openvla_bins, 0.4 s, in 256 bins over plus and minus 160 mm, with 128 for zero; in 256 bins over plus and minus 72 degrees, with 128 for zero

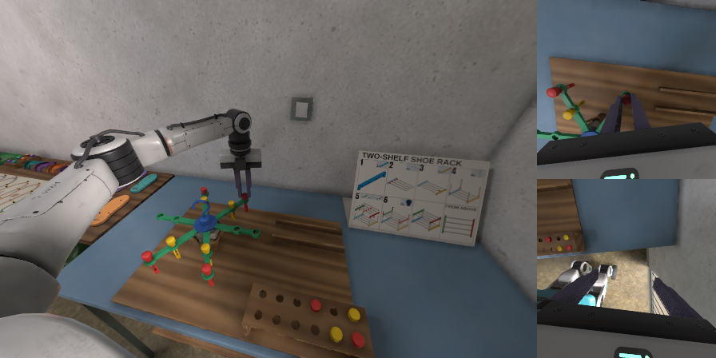R 393 202 114, 0 84 55, 90 24 -37, 128. L -87 53 650, 0 84 55, 100 -3 4, 20. Base. Camera 551, 0 -84 -55

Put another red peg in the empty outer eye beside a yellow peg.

128 128 128 128 128 128 255 128 128 128 128 128 128 81 128 128 128
